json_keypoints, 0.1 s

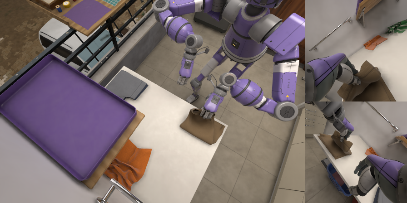R 415 -33 941, 4 -7 -100, 79 61 -1, 40, tips 15 19 124, 21 74 125, 4 75 126, -13 75 121. L 467 189 914, 27 12 -95, -90 -33 -30, 2, tips 14 -36 127, 21 -54 126, 2 -54 127, -13 -48 122. Base. Camera 856 250 1739, -24 -33 -92, -79 61 -1
{"right": {"points": [409.4, -24.0, 1060.6, 390.8, -51.1, 941.3, 438.6, -14.1, 940.7], "thumb": [15.2, 19.0, 124.2], "index": [20.8, 74.1, 125.4], "middle": [4.0, 74.8, 125.6], "ring": [-12.8, 74.8, 121.2]}, "left": {"points": [434.7, 175.2, 1028.3, 457.5, 185.5, 910.4, 477.5, 192.8, 917.0], "thumb": [13.6, -36.4, 126.6], "index": [20.9, -53.7, 126.5], "middle": [2.5, -53.6, 126.7], "ring": [-12.9, -47.6, 121.9]}, "base": [0.0, 0.0, 0.000]}

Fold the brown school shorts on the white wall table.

{"right": {"points": [409.2, -23.9, 1060.9, 390.7, -51.1, 941.6, 438.5, -14.1, 941.1], "thumb": [15.4, 18.7, 124.4], "index": [20.9, 74.0, 125.4], "middle": [3.9, 75.3, 125.0]}, "left": {"points": [410.2, 165.8, 1007.3, 445.8, 181.6, 893.3, 462.9, 188.0, 901.3], "thumb": [16.6, -62.8, 117.6], "index": [19.7, -39.5, 121.2], "middle": [4.0, -44.8, 122.4], "ring": [-12.8, -47.0, 121.7]}}
